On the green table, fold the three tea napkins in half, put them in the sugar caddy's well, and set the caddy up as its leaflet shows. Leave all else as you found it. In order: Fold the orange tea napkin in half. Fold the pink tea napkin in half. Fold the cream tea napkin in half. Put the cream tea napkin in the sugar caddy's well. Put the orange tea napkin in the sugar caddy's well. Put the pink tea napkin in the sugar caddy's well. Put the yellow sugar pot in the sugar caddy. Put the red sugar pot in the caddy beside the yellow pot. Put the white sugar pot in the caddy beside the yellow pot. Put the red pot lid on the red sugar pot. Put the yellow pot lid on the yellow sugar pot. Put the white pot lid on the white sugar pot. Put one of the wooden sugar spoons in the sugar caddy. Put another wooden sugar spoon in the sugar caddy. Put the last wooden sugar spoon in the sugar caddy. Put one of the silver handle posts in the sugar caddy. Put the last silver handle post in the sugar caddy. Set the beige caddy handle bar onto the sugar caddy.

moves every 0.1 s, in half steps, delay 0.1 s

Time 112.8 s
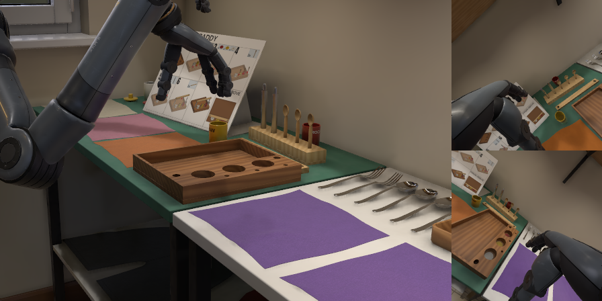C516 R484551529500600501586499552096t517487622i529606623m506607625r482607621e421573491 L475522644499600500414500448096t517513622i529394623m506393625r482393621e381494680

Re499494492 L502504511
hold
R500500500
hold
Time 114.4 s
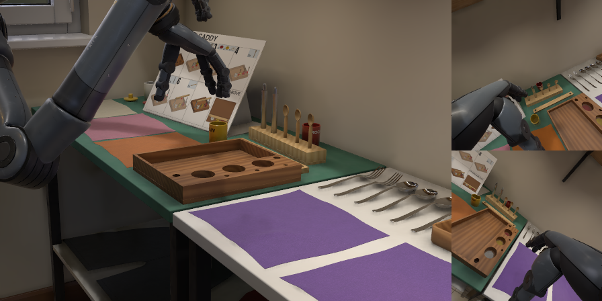C516 R484551530500600501586500551096t517487622i529606623m506607625r482607621e419572489 L477524631508594468417489446096t517513622i529394623m506393625r482393621e380496682

L493492426429480497500e487516518
L490484423418476503500e486518520
L487472426411472508500e484518521
L486462434404468515500e480520523
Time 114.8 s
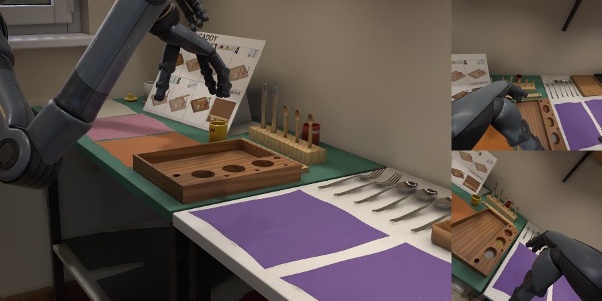C516 R484551530500600501586500551096t517487622i529606623m506607625r482607621e420573490 L476521613518564425426458447096t517513622i529394623m506393625r482393621e377499685

L488454445396464524500e480524523
R500498500 L493448462388460534500e478522522
L497444483385458542500e478524522
L503448505381454551500e473522524
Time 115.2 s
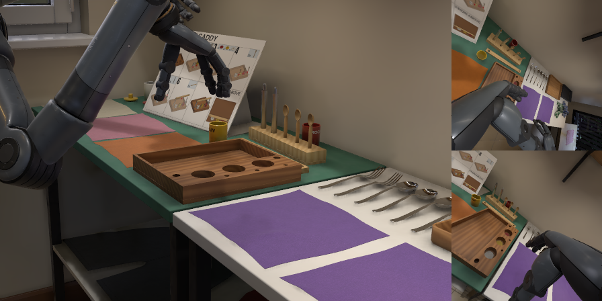C516 R484551530500600501586500551096t517487622i529606623m506607625r482607621e420573490 L474508602538500408452415480096t517513622i529394623m506393625r482393621e373503690

L511456526377452559500e474522522
L518474548376452565500e474526522
L522494567376452569500e472526521
L524516582375450571500
